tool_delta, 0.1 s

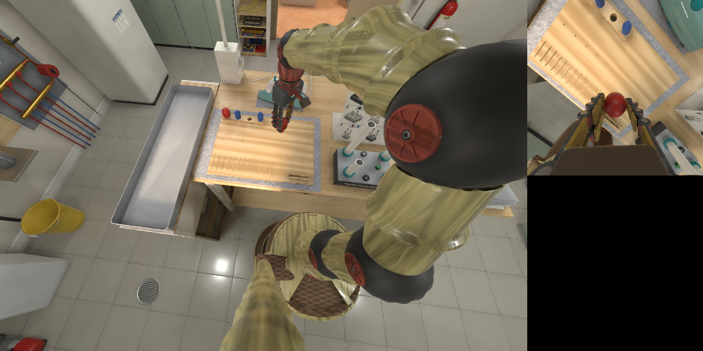R 76 565 466, -1 100 0, 77 0 63, 42. Base. Camera 796, 0 92 38, 100 0 0

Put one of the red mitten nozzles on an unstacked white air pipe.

R443514494500499500490 B500500500
